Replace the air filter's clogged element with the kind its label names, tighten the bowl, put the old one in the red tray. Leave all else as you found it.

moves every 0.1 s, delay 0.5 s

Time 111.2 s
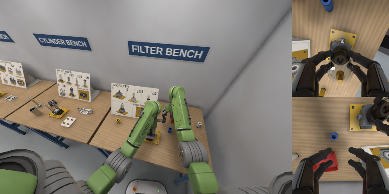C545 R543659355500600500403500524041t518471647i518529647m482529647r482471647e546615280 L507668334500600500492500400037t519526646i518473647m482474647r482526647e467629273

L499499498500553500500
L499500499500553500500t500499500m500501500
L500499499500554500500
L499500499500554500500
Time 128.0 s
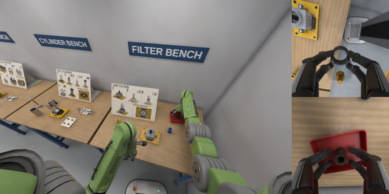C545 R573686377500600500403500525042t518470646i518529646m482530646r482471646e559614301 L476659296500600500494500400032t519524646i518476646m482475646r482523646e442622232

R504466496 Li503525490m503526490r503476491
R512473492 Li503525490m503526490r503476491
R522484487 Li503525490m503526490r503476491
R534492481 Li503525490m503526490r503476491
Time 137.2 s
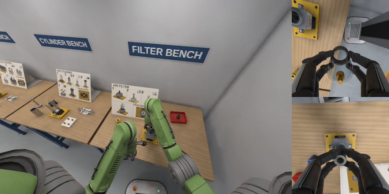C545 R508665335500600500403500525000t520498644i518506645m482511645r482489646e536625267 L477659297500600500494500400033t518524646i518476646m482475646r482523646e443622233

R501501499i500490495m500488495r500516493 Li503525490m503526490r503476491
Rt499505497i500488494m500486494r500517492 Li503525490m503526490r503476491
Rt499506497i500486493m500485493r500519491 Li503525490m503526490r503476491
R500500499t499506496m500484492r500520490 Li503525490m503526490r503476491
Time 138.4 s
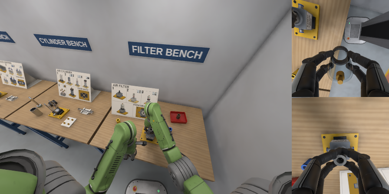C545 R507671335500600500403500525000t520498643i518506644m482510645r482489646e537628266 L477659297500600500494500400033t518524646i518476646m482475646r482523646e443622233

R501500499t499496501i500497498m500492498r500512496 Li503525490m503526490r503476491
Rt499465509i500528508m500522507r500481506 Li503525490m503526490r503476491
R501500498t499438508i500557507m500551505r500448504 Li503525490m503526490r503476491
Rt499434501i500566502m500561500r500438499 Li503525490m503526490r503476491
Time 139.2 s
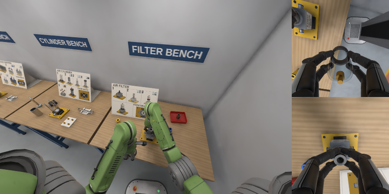C545 R507671335500600500403500525044t519467652i518527652m482528651r482473652e537628266 L477659297500600500494500400033t518524646i518476646m482475646r482523646e443622233

Rt500501500 Li503525490m503526490r503476491
Li503525490m503526490r503476491
R500499499 Li503525490m503526490r503476491
Ri500499500 Li503525490m503526490r503476491
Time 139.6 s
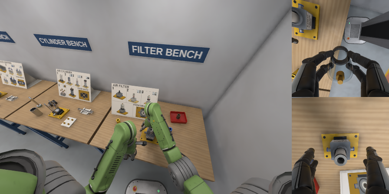C545 R507672335500600500403500525126t519424647i518576647m482573647r482427647e537628266 L477659297500600500494500400033t518524646i518476646m482475646r482523646e443622233

R500492499t500501500 Li503525490m503526490r503476491
R501484499 Li503525490m503526490r503476491
R501475499 Li503525490m503526490r503476491
R502470499 Li503525490m503526490r503476491
R507473500 Li503525490m503526490r503476491
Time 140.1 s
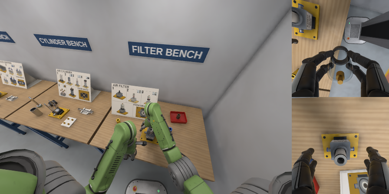C545 R507671335500600500403500525126t519425646i518575647m482574646r482426647e537628266 L477659297500600500494500400032t519524646i518476646m482475646r482523646e443622233

R515483501 Li503525490m503526490r503476491
R527492502 L506498505i503525490m503526490r503476491
R538497504 L513497515i503525490m503526490r503476491
R547501506 L522494526i503525490m503526490r503476491
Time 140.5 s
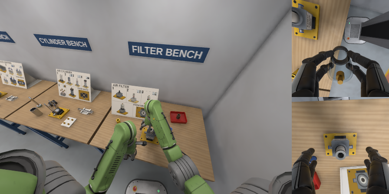C545 R508662335500600500403500525126t519426646i518574647m482574646r482426646e536623267 L477659297500600500494500400032t519524646i518476646m482475646r482523646e443622233

R551501507 L530493535i503525490m503526490r503476491
R553501507 L535491541i503525490m503526490r503476491
R553501507 L535491543i503525490m503526490r503476491
R552501506 L535490542i503525490m503526490r503476491e528491544
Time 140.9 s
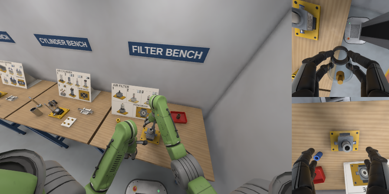C545 R518657336500600500403500525126t519426646i518574647m482574646r482426646e540620267 L479658300500600500494500400032t519524646i518476646m482475646r482523646e445622237

R551501505 L534491542i503525490m503526490r503476491e528488543
R544501504e508499503 L530492537i503525490m503526490r503476491e525488537
R534500503 L525495530i503525490m503526490r503476491e520493529
R521500502 L516504519i503525490m503526490r503476491e513502519
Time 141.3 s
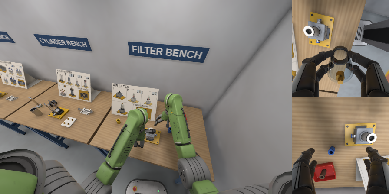C545 R540658339499600500403499525126t519426646i518574647m482574646r482426646e546619266 L492655316499600499494499400032t519524646i518476646m482475646r482523646e455620255

R508499500 L508515510i503525490m503526490r503476491
L502524503i503525490m503526490r503476491
R498498498 L499527500i503525490m503526490r503476491
L498525499i503525490m503526490r503476491
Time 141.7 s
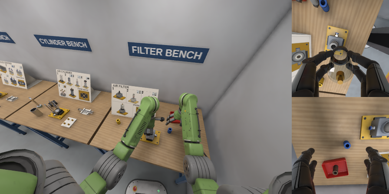C545 R558660341499600500403499525126t519426646i518574647m482574646r482426646e551619268 L505654331499600499494499400032t519524646i518476646m482475646r482523646e465615270

L499517499i503525490m503526490r503476491
L500511499i503525490m503526490r503476491
L500509499i503525490m503526490r503476491
L499507499i503525490m503526490r503476491
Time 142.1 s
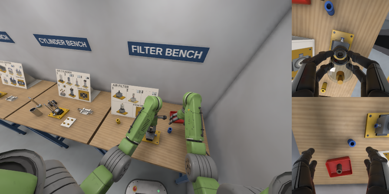C545 R561659342500600500403500525126t519426646i518574647m482574646r482426646e551618268 L507662334500600499494499400032t519524646i518476646m482475646r482523646e467621272

Li503525490m503526490r503476491
Li503524491m503526490r503476491
Li503525491m503526490r503476491
Li503525491m503526490r503476491
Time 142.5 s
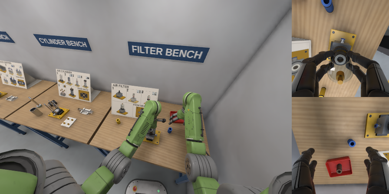C545 R561659342500600500403500525126t519426646i518574647m482574646r482426646e551618268 L507668335500600500494500400032t519524646i518476646m482475646r482523646e466625272

L500501499500504500500i503525491m503526490r503476491
L500501499500509500500i503525491m503526490r503476491
L500501499500519500500i503525491m503526490r503476491
L500501500500528500500i503525491m503526490r503476491
L500501500500539500500i503525491m503526490r503476491
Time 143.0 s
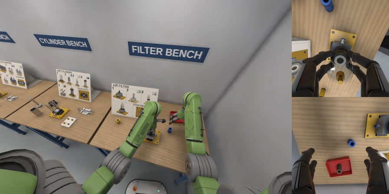C545 R561659342500600500403500525126t519426646i518574647m482574646r482426646e552618269 L507669335500600500494500400032t519524646i518476646m482476646r482523646e466625272

L500501500501549500500t498481493i504524491m503526490r504476491
L500501500501554500500i504524491m504526490r504476491
L499501500500556500500i504524491m504526490r504476491
L500501500500556500500i504524491m504526490r504476491
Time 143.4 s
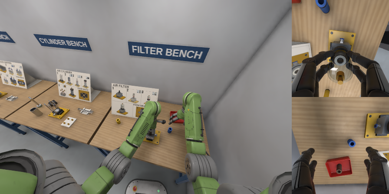C545 R561659342500600500403500525126t519426646i518574647m482574646r482426646e552618269 L507669335500600500475500403032t519524646i518476646m482476646r482523646e467624272

L500501500500557500500i504525491m504526490r504476491
L500501500500557500500i504524491m504526490r504476491
L500501500500556500500i504524491m504526490r504476491
L500501500501556500500i504525491m504526490r504476491
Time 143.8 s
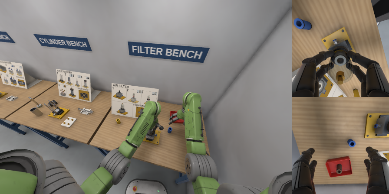C545 R561659342500600500403500525126t519426646i518574647m482574646r482426646e552618269 L507669335500600500419500442032t518524646i518476646m482476646r482523646e466621272

L500501500501556500500i504525491m503526490r504476491
L500501500500556500500i503525491m503526490r504476491
Re500501500 L500501500500557500500i503525491m503526490r503476491e500488500
L500501500500557500500i503525490m503526490r503476491
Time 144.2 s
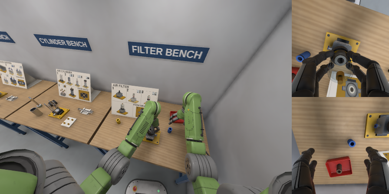C545 R561659342500600500403500525126t519426646i518574647m482574646r482426646e552618269 L507669335500600500402500519032t518525646i518476646m482476646r482523646e466618271

L500501500501556500500i503525490m503526490r503476491e500497500
L500501500501556500500i503525490m503526490r503477491e500503500
L500501499500556500500i503525490m503526490r503477491
L500501500500556500500i503525490m503526490r503477491e501501501
